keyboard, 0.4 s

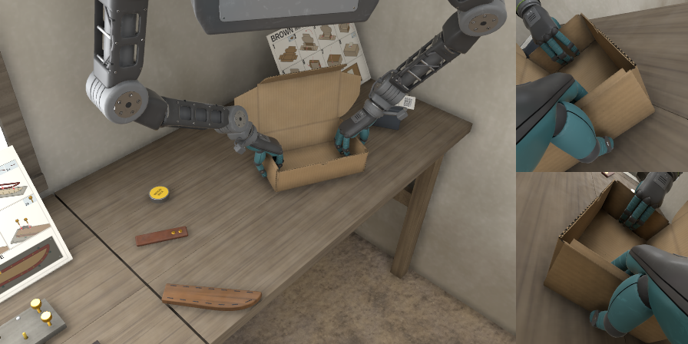R 290 951 1216, 0 100 0, -95 0 -30, 8, tips 15 34 123, 27 56 123, 4 59 123, -13 59 122. L 40 951 1122, 0 100 1, -95 0 -31, 5, tips 15 -36 123, 20 -56 123, 4 -57 124, -13 -56 122. Base. Camera 966, 1 65 76, 100 -1 0

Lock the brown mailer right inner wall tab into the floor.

R> r17 w1 z3 thumb 0 -2 0 index -1 2 1 middle 0 0 1 ring 0 3 0 L> x5
